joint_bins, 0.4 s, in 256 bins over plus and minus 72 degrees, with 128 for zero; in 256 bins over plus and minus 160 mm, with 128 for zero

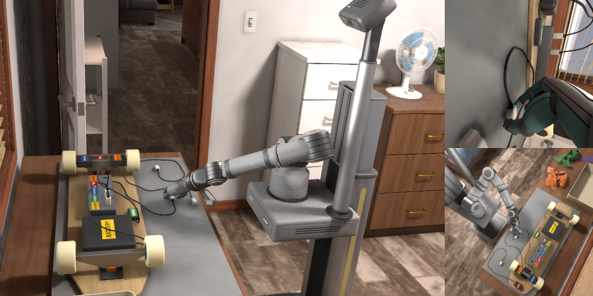R joints -88 62 -76 125 20 15 0, 467 -4 27, -1 -71 -71, 100 -1 -1, 14, tips 13 19 104, 13 55 106, 6 37 62. Torso joints 461. Base. Camera 768 1495 842, -27 -88 -38, -96 26 8

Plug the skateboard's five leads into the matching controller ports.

128 128 128 128 128 127 128 12 128 131 128 129 122 128 128 128 128 128 128 128 128
